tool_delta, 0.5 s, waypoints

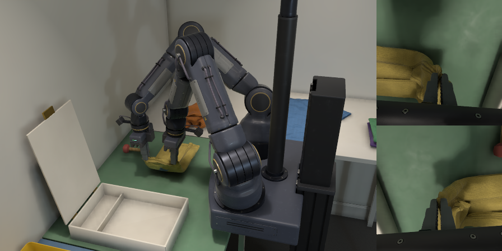R -194 886 1295, 7 100 -2, 33 0 94, 5. L -84 885 1263, -9 100 4, -31 1 -95, 5. Base. Camera 984, -2 50 86, 100 3 0

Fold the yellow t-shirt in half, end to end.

R500557469507499500499 L496443469493501500495 B500500500
